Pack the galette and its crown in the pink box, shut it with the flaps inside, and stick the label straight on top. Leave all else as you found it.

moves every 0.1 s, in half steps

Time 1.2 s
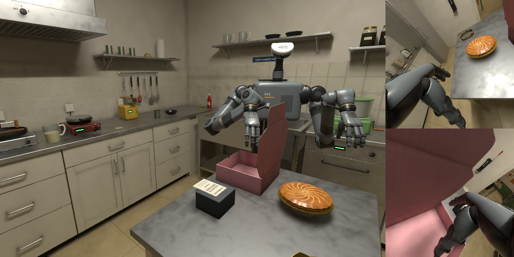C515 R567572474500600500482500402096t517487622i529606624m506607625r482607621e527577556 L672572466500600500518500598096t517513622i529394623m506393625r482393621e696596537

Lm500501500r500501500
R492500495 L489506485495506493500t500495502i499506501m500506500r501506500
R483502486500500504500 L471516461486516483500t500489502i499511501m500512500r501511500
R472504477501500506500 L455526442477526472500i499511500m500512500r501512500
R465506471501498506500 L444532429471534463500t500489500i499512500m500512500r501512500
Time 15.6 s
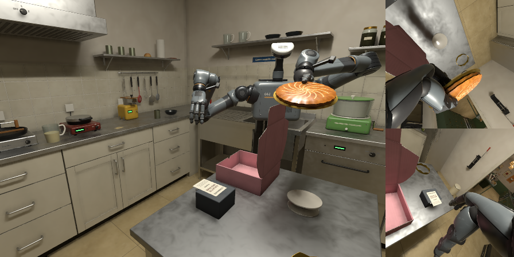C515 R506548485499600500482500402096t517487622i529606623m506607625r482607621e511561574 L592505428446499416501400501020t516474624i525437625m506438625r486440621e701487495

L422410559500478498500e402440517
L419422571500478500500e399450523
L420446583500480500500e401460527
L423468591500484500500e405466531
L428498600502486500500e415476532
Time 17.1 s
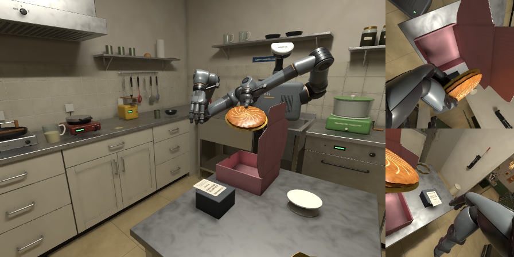C515 R505548485500600500482500402096t517487622i529606623m506607625r482607621e511561574 L559542485461506408498400494021t517474623i525437625m506437625r486441620e652480504

L525622510502510498500e490542475
L530622501502510500500e494544473
L535618493502510500500
L533596491500508500500
L525568494500506500500
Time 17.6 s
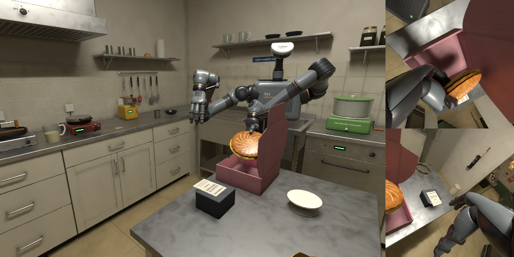C515 R506548485500600500482500402096t517487622i529606623m506607625r482607621e511561574 L567573484454508412497400493021t517474623i525436625m506437625r486441620e650493497

L512536497
L504512498
Lr499500500
hold
hold
hold
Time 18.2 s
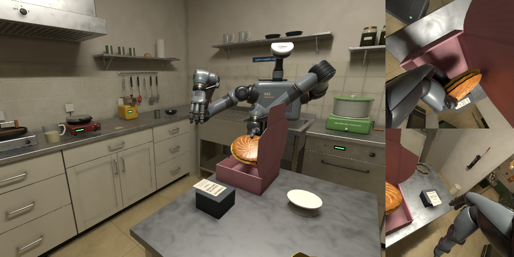C515 R505548485500600500482500402096t517487622i529606623m506607625r482607621e511561574 L568576484453508412497400492021t517474623i525436625m506437625r486440621e650495496

hold
hold
L502496502
hold
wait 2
L498520498504502496500
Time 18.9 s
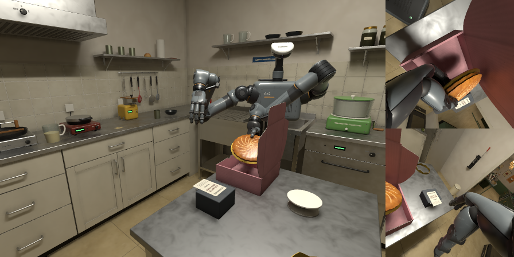C515 R506547485500600500482500402096t517487622i529606623m506607625r482607621e511561574 L568576484453509412496400492021t517474623i525436625m506437625r486440621e650495496

L496540496509502495500
L496548496509500495500
L496548496509500493500
L495546493511500493500
L494546495511500495500
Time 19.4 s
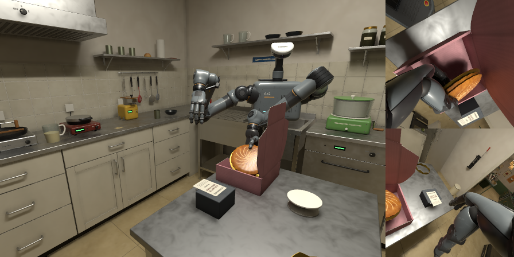C515 R505548485500600500482500402096t517487622i529606623m506607625r482607621e511561574 L566590482454521414490402482021t517474623i525436625m506437625r486440621e648502495

L498538496
L500532496
L498528496500502500500
L498528498
L498526498
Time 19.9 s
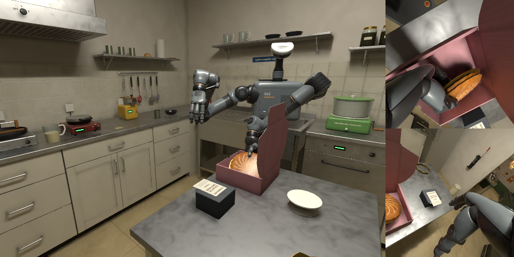C515 R505548485500600500482500402096t517487622i529606623m506607625r482607621e511561574 L565600481454523415489403480021t517474623i525436625m506437625r486440621e646509494

L498526498500500500500t499495499i500506498
L500514496506500497500t500498500i500502500m500501500
L500500496513500493500t500501500i500499500m500499500r500499500
L500494496515500491500t501502500i500498500m500499500r500499500
L498494498515500491500t501500500i500501500m500501500r500501500
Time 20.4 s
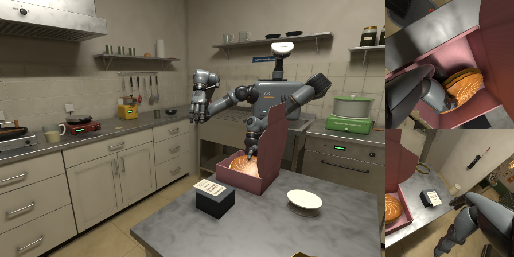C515 R506547485499600500482500402096t517487622i529606623m506607625r482607621e511561574 L565602480455533417484406471024t517476623i525433626m506436626r486439621e646510494

L498496498517500492500t500501500i500501500m500500499r500499500
L498496496517498492500t500502500i500499499m500498499r500497500e502486502
L500498498515498491500t500508500i501490499m500490499r499488500
L502502502515500491500t500502500i500496498m500494499r500495500
L502504504517500492500t500505500i501494498m500491499r499492500
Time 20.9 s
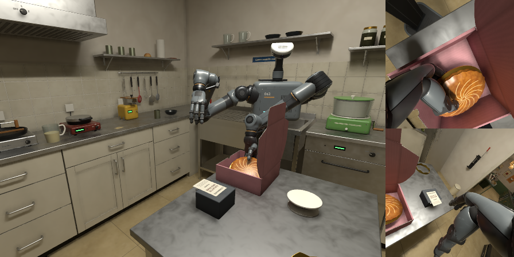C515 R505548485500600500482500402096t517487622i529606623m506607625r482607621e511561574 L565603480459549423476413457036t517480624i526426625m506428625r485431621e647508494

L504504504517500492500m500494499
L504504504515500491500t499509500i501492499m500492500r499489500
L502506504515500491500t500505500i500496500m500498500r499492500
L500508502515500491500t500506500i501494500m500496500r499490499
L502508502515500493500t500503500m500498500
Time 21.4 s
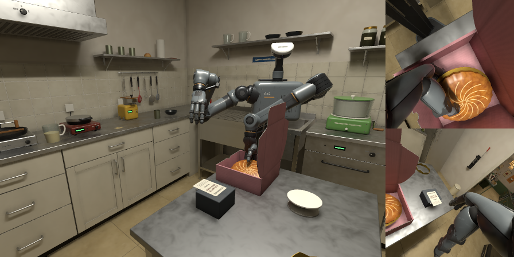C515 R505547485500600500482500402096t517487622i529606623m506607625r482607621e511561574 L566605481463563432470422445054t517488624i527416624m506419624r484417621e647510493

L502508502515498493500t500503500i500495500m500496500r500497500
L500508500513500493500
L500510500513500493500t500503500i500497501m500496500r500499501
L500508502513500491500i500499501
L500508502513500493500t500504500i500498501m500496500r500497500
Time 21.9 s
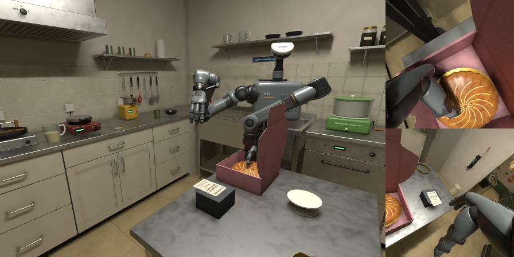C515 R506547485499600500482500402096t517487622i529606623m506607625r482607621e511561574 L566608482467573440465432436063t517492624i528409624m506414624r484414621e647514493

L502508502511500493500e492510503
L502508500511500493500t500505500i500498500m500495500r500496500
L500506500511500495500
L500508500511500495500t500505500i500498500m500496500r500496500
L500508500511500493500m500497500r500497500
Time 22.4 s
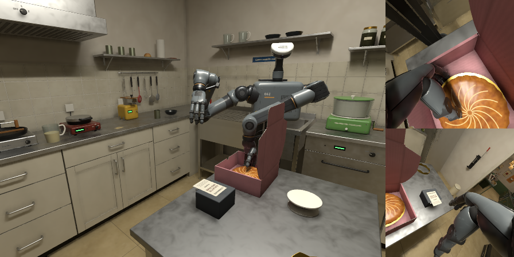C515 R506547485499600500482500402096t517487622i529606623m506607625r482607621e511561574 L566611482472581448461441429076t517498624i528405624m506407624r483408621e646518493

L500504502511500495500t500504500i500498500m500496500r500496500
L500500502511500495500t500503500m500497500r500496500
L502500500511500495500t500504500i500497500m500496500r500496500
L502500502509500495500i500499500m500497500r500497500
L502500502509500495500t500504500i500498500m500495500r500496500
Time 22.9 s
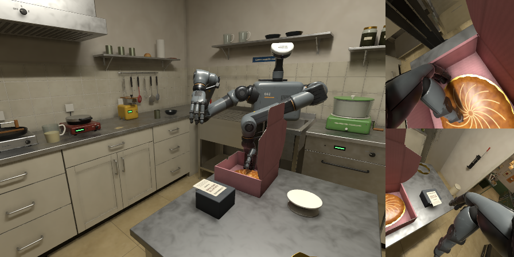C515 R505548485500600500482500402096t517487622i529606623m506607625r482607621e511561574 L566612483476586456458450424085t516504624i528402624m506403625r483403621e644522494

L502502502511500495500
L502502504511498493500t500504500i500497501m500493500r500496500
L501502506511500493500
L503502506513500493500t501504499i500497500m500492499r500496500
L503502506513500493500i500498499r500497500
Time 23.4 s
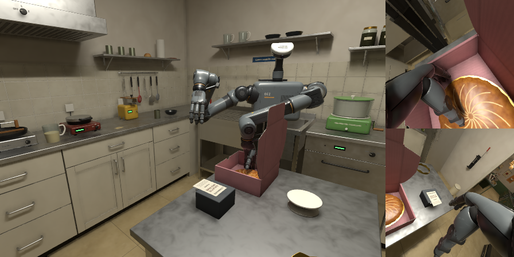C515 R505548485500600500482500402096t517487622i529606623m506607625r482607621e511561574 L567613484482592466456461419096t517510623i529397624m506394625r482397621e642526495

L503502508513500493500t500504499i500496499m500492499r500495500
L503500506513500493500t500503499
L503488506509500495500m500496499e500514502
L502476504m500499499
L504470500m500500499
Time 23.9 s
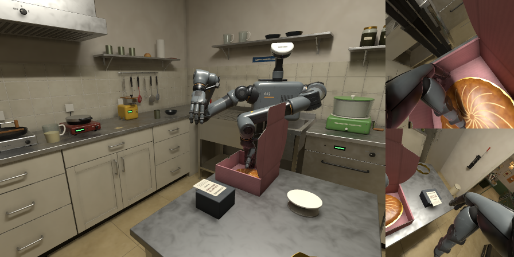C515 R505548485500600500482500402096t517487622i529606623m506607625r482607621e511561574 L568610485485595473454469416096t517513622i529395624m506389624r482393621e641529496

L504466502m500501500
L502444502m500501500
L500422500m500501500
L500412500m500502500e509454493
L500416500e508456497
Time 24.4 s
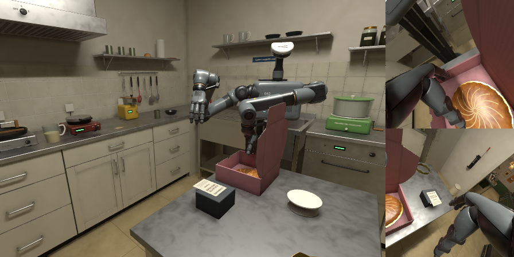C515 R506547485500600500482500402096t517487622i529606623m506607625r482607621e511561574 L568591486485595473454469417096t517513622i529395624m506391624r482393621e644520494

L500450498e506472501
L500486500m500501500
hold
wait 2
Lm500500501
hold
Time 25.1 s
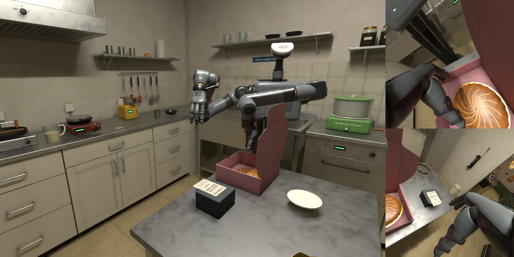C515 R506547485500600500482500402096t517487622i529606623m506607625r482607621e511561574 L568587486485595473454469417096t517513622i529395624m506392624r482393621e645517494

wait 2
B500500499
L502500500 B500500495
B499500489
L500500500 B499500482
B498500477
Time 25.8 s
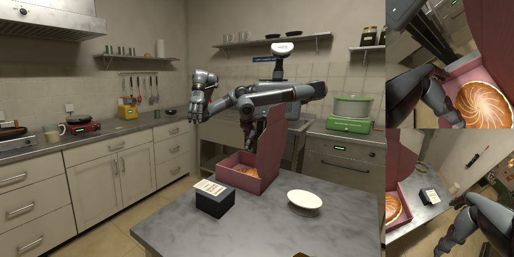C515 R503547489499600500479500402096t517487622i529606623m506607625r482607621e510561578 L566587488484595474452469418096t517513622i529395624m506392625r482393621e642517494

R498500504 L498500502 B498500472
B498500467
B497500462
B497500457
B497500453
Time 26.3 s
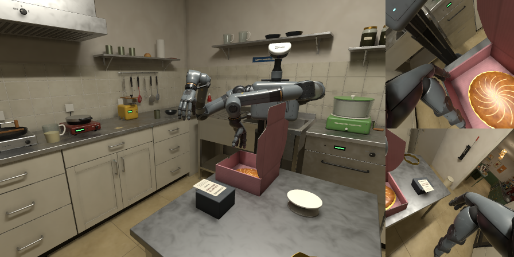C515 R491548509499600500466500406096t517487622i529606623m506607625r482607621e511561596 L553587499481595476441469425096t517513622i529395624m506392625r482393621e630517495

B496500448
L500500502 B496500443
R500498504 B496500439
L500498502 B495500435
B495500432
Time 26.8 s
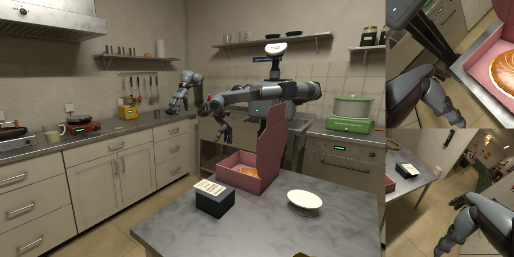C515 R477548545500600500446500416096t517487622i529606623m506607625r482607621e516561625 L536587522476595481426469440096t517513622i529395624m506392625r482393621e610517500

B495500429
B495500426
B494500423
B494500420
L502500502 B494500418
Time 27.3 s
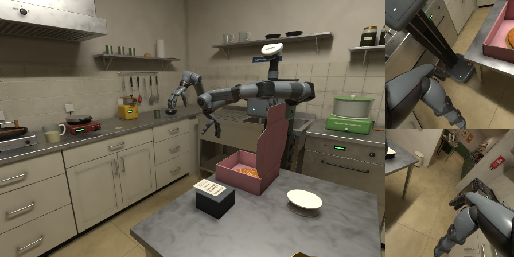C515 R473548593500600500425500434096t517487622i529606623m506607625r482607621e532561659 L522587555472595488412469463096t517513622i529395624m506392625r482393621e587517514

B494500416
B494500415
B494501414
B494501414
B494501415
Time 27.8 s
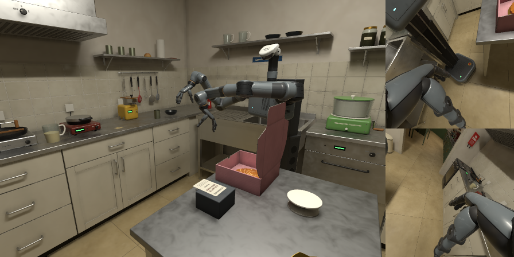C515 R484548647500600500408500462096t517487622i529606623m506607625r482607621e562561691 L518587595470595498405469493096t517513622i529395624m506392625r482393621e567517535

B494501416
B494501416
B494500416
B494500418
B494500420
